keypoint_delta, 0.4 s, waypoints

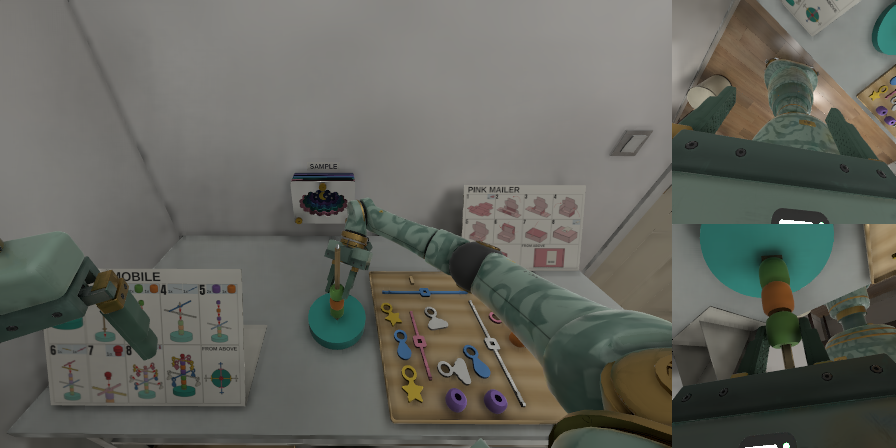R 4 482 400, -30 74 -60, 89 -1 -46, 36. L -233 218 92, 0 100 0, 89 0 46, 110. Base. Head -27 34. Camera 616, 0 57 82, 100 0 0

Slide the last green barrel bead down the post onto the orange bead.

R500505501483500508518499490 L500499499501501502501501502 B500500500 E501502
